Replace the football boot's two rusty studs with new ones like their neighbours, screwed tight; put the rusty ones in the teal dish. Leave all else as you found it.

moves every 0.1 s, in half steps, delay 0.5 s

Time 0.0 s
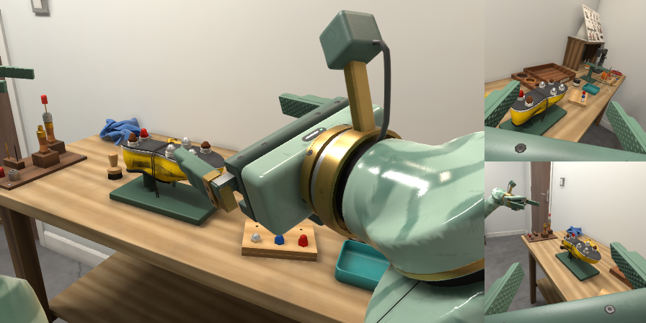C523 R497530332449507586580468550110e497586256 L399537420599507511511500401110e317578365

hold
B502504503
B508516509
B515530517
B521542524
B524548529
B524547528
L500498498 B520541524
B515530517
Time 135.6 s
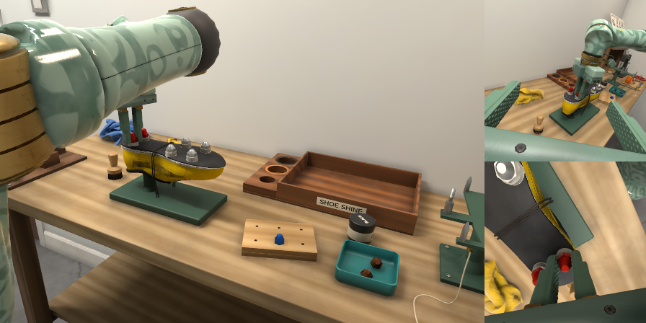C523 R439575444500600500420500440017e480514384 L371537449597507523523500403110e297578385

hold
hold
R498498500500490500500
R498498500500450500500
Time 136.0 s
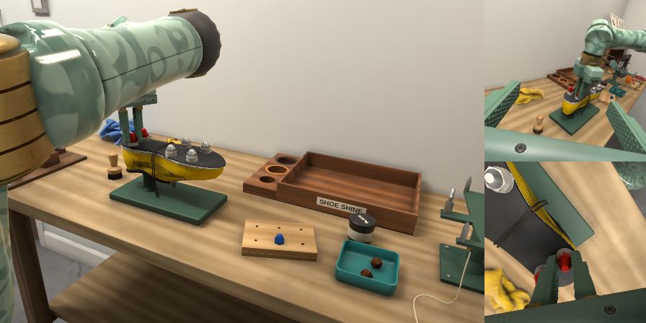C523 R439575444500600500420500440019e480515384 L371537449597507523523500403110e297578385

R500498500500408498500
R500498500500386498500
R500498500500382498500
R500498498500380498500
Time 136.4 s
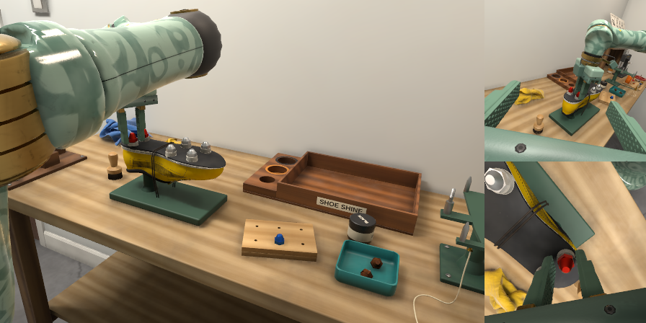C523 R439575444500600500421500438027e481515384 L371537449597507523523500403110e297578385

R500500498500380498500
R500500500500380498500
R500498500500380498500
R500498500500382498500
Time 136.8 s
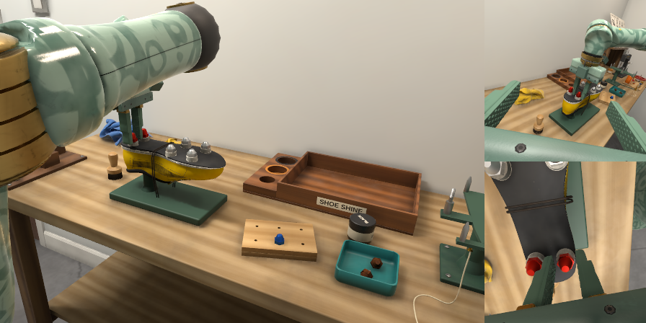C523 R439575444500600500495500400027e480512384 L371537449597507523523500403110e297578385

R498498498500380498500
R500498498500380498500
R500498500500380498500
R500500500500380498500
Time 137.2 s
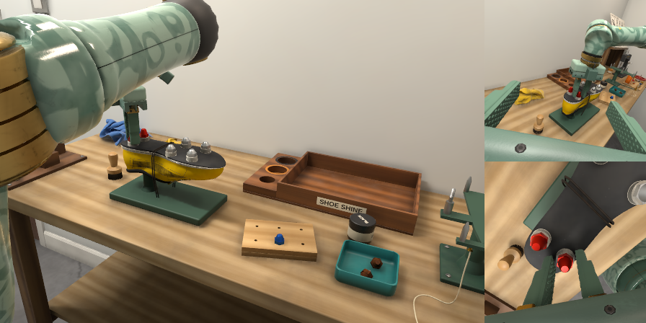C523 R440575444500600500566500425027e479509384 L371537449597507523523500403110e297578385

R500500500500382498500
R500498498500382498500
R500498500500380498500
R500500500500380498500
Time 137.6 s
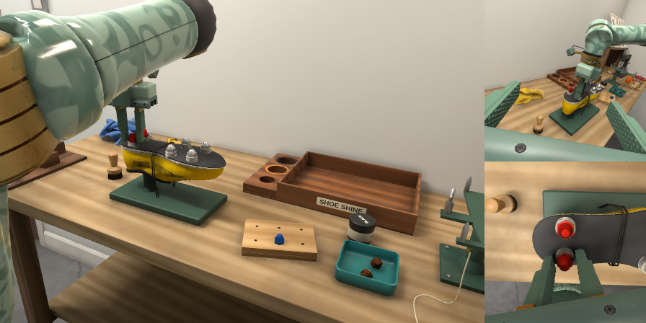C523 R439575444500600500599500513027e479507384 L371537449597507523523500403110e297578385

R500500498500380498500
R500498498500380498500
R500498500500380498500
R500498500500380498500
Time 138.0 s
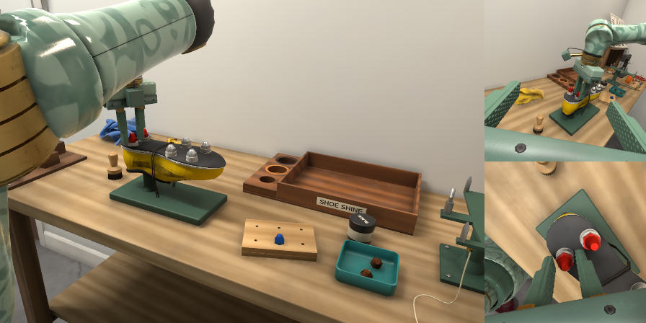C523 R439575444500600500554500584027e478506384 L371537449597507523523500403110e297578385

R500498500500380498500
R500500498500380498500
R500500498498388498473
R500498500500428498500
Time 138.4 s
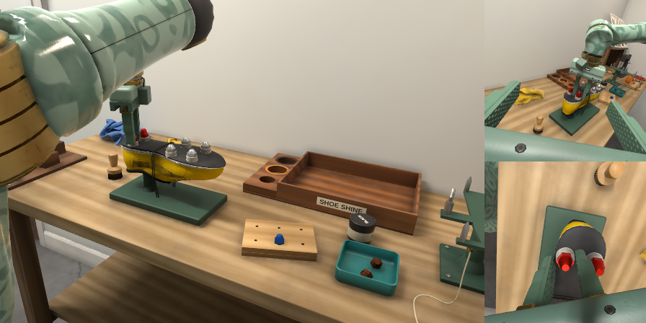C523 R439575444500600501470499595027e478505384 L371537449597507523523500403110e297578385

R500498500
R500498500500496500500
R500498500500508500500
R500498498500548500500
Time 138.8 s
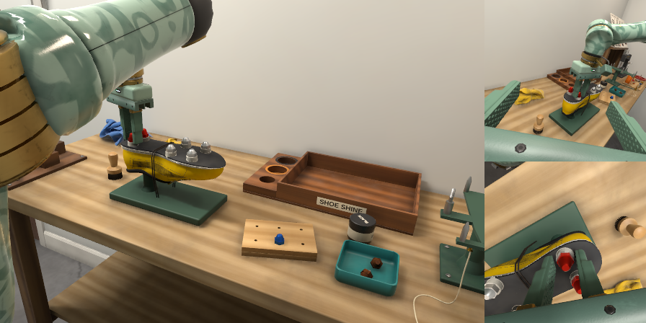C523 R439575444500600500413499550018e477504384 L371537449597507523523500403110e297578385

R500498498500592502500
R500498498500614502500
R500498500500618502500
R500498500500618504500
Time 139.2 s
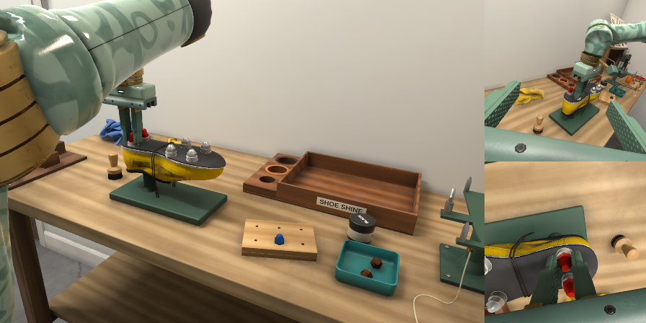C523 R439575444500600500409500541017e477504384 L371537449597507523523500403110e297578385

R500498500502618504500
R500498500502618502500e510512497
R500498500502618502500
R500498500502618502500
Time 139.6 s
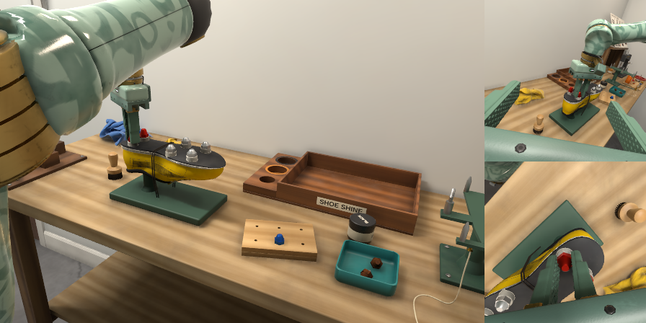C523 R439575444501600500461500592017e477504384 L371537449597507523523500403110e297578385

R500498500502618502500
R500498500502618502500
R500498500502620504500
R500498500502618502500
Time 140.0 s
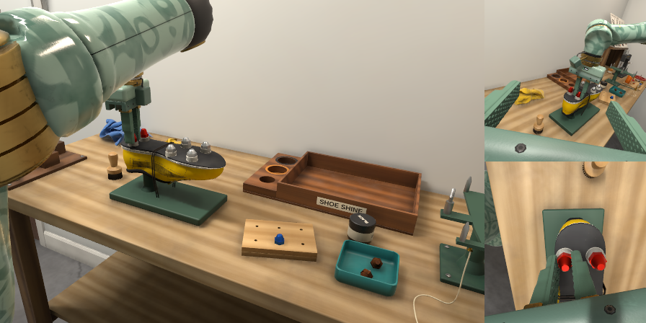C523 R439575444500600500544500590017e478506384 L371537449597507523523500403110e297578385

R500498500502618502500
R500500500500618502500
R500500500500618502500
R502500500502618502500
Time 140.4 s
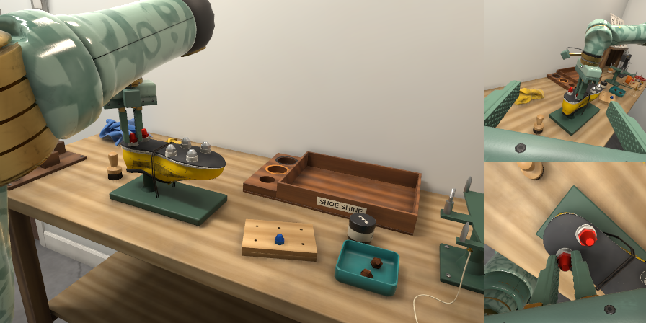C523 R439575444500600500599500514017e478507384 L371537449597507523523500403110e297578385

R502500500502616502500
R502500500500598502500
R502500500500576502500
R502500500502556502500
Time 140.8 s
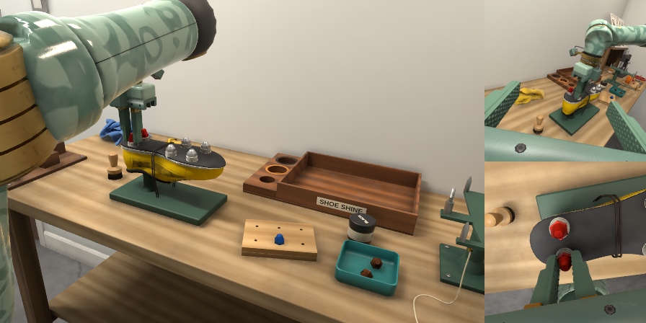C523 R439575444500600500582500443017e479509384 L371537449597507523523500403110e297578385

R502500500502542502500
R500500500500526500500
hold
R500500500500506500500
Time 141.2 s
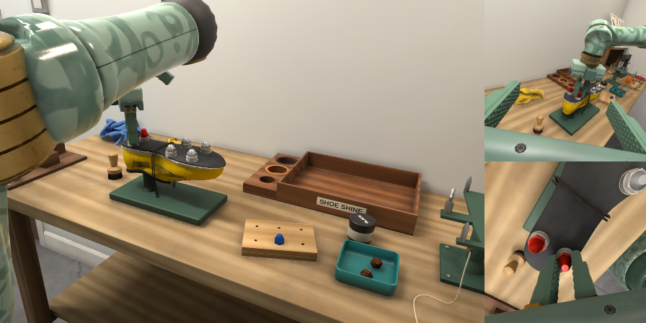C523 R439575444500600500521500402017e479510384 L371537449597507523523500403110e297578385

hold
R500500498500504502510
R500500500500504500509
R500498500
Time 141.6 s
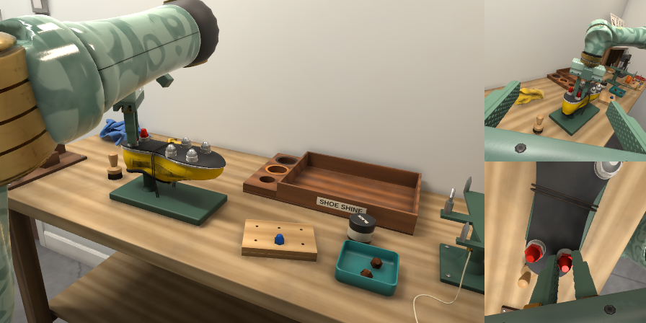C523 R439575444500600500508500400017e479511384 L371537449597507523523500403110e297578385

R500490500
R498480498502500500500
R500460496506492502500
R499444492512478501500
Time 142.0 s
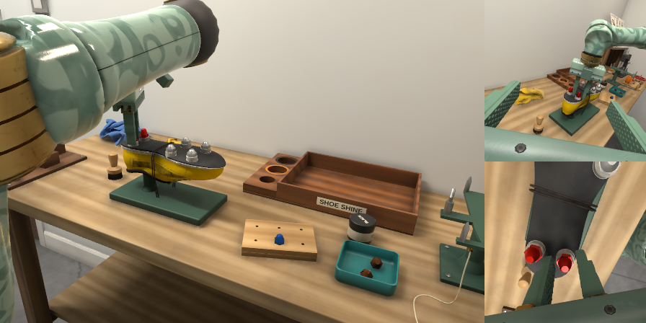C523 R440575444500600500507500400027e480511384 L371537449597507523523500403110e297578385

R501434482528450496500
R502434470541422489500
R503434460549410482500
R501438458550412476500
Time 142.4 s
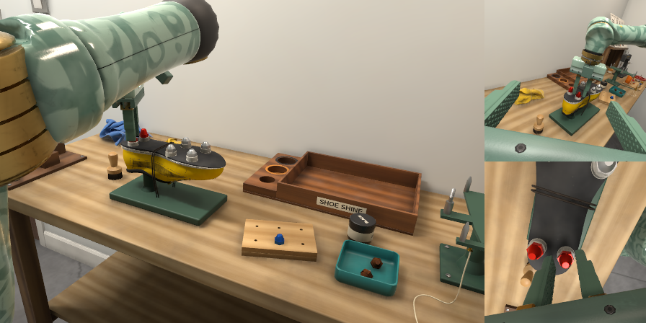C523 R440569444500600503510503401026e481508383 L371537449597507523523500403110e297578385

R499444460546424473500
R497452464538436471500
R498466474526456476500
R499480484517474485500
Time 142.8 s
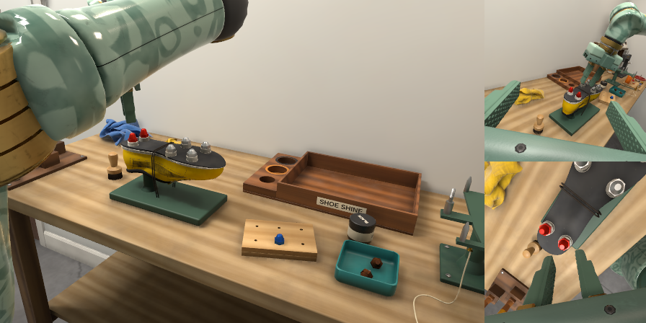C523 R440557439499596529555525420026e493499373 L371537449597507522523500403110e297578385

R499492492508488493500
hold
hold
hold
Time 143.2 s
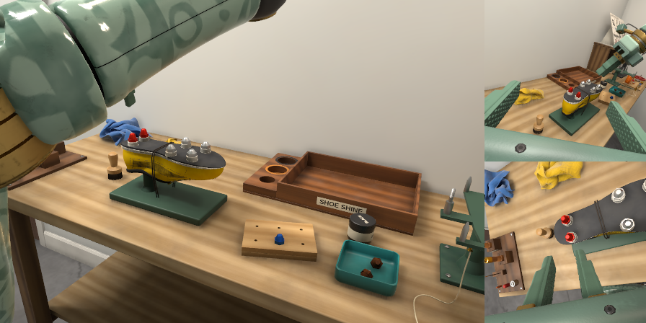C523 R440547432497584554589528462026e502493362 L371537449597507523523500403110e297578385

hold
hold
hold
hold
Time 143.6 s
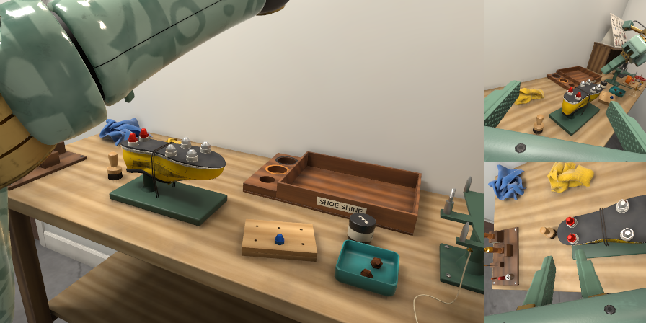C523 R440546431496582557591526468026e503492361 L371537449597507523523500403110e297578385

hold
hold
hold
hold
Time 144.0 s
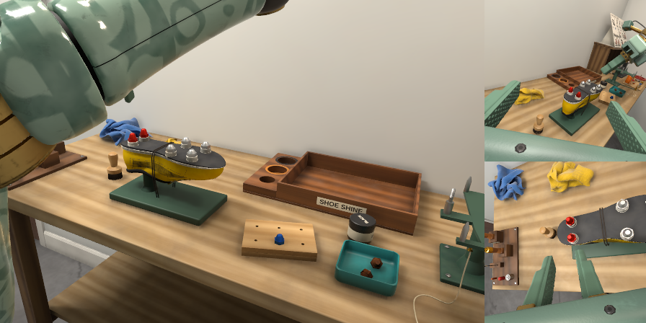C523 R440546431496582557591526468026e503492361 L371537449597507523523500403110e297578385

hold
hold
hold
hold
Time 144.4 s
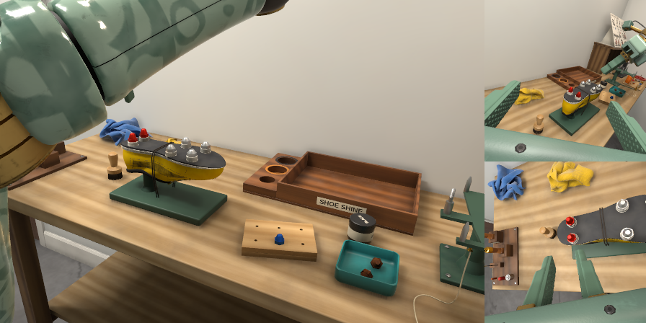C523 R440546431496582557591526468026e503492361 L371537449597507523523500403110e297578385

done
